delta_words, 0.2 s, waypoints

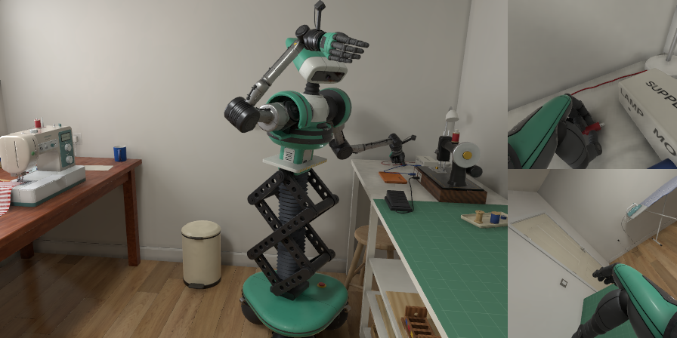R 315 -66 1207, 92 20 -34, -36 9 -93, 96, tips 15 -12 123, 21 106 124, 4 106 125, -13 107 122, -28 104 102. L 893 555 2289, 38 92 -4, -12 0 -99, 1, tips 18 -34 105, 19 -56 107, 7 -43 71, -10 -40 63, -21 -39 57. Base. Camera 555, 0 25 97, 100 -1 0

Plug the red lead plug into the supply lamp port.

R right 0 L up 14 close 1t502482489i504518488m500500497r500500497l501500498
